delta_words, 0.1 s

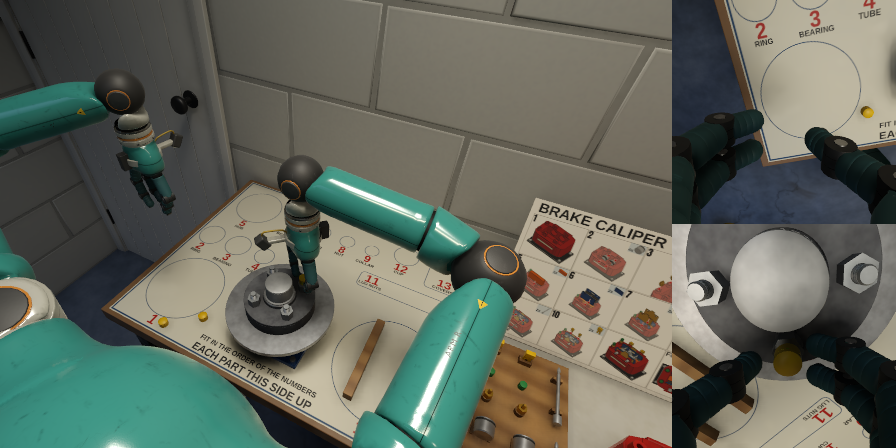R -35 567 463, 1 100 -1, -33 1 94, 30, tips 0 -24 146, 12 23 147, -12 23 146. L -341 499 594, 0 100 0, 76 0 -65, 28, tips 0 23 146, 12 -22 147, -12 -22 147. Base. Camera 710, 3 67 74, 100 -5 0

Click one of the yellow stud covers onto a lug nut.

R up 10 close 1t500499500i500500500m500500500 L right 0 open 1t500500500i500500500m500500500 B500500500
